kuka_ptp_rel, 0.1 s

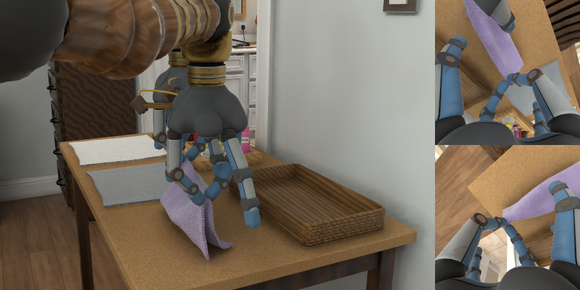R joints 84 55 -116 126 48 -92 39, 450 -299 119, -1 0 -100, 98 18 -1, 1, tips 0 -15 176, 116 0 177, 0 6 173, -116 0 176. L joints 19 54 -97 104 53 -92 97, 491 -96 123, 0 0 -100, -98 -18 0, 2, tips 0 13 175, 116 0 177, 0 -9 174, -116 0 177. Torso joints 505. Base. Camera 162 -975 408, 40 88 -27, 91 -41 0

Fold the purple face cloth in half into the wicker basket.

R: PTP_REL {A1 -0.28, A2 0.16, A3 0.83, A4 0.44, A5 0.61, A6 -0.67, A7 0.18}
R: GRIP(0.5)
L: PTP_REL {A1 -0.05, A2 0.20, A3 0.46, A4 0.49, A5 0.32, A6 -0.60, A7 0.20}
L: GRIP(0.0)
